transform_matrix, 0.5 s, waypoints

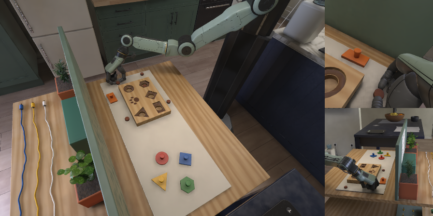R 577 -531 12, 11 23 -97, 90 -43 0, 9, tips 23 35 128, 24 74 131, 8 52 90, -14 49 79. Base. Camera 1073 103 748, -54 -32 -78, -57 82 6
matrix: 0.412 0.904 0.110 0.577 0.874 -0.427 0.233 -0.531 0.258 0.000 -0.966 0.012; gripper: 0.009; thumb: 0.023 0.035 0.128; index: 0.024 0.074 0.131; middle: 0.008 0.052 0.090; ring: -0.014 0.049 0.079
base: 0.000 0.000 0.000

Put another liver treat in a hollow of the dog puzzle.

matrix: 0.412 0.904 0.110 0.577 0.874 -0.427 0.233 -0.531 0.257 0.000 -0.966 0.030; gripper: 0.005; thumb: 0.022 0.038 0.128; index: 0.024 0.069 0.130; middle: 0.008 0.052 0.085; ring: -0.014 0.049 0.076
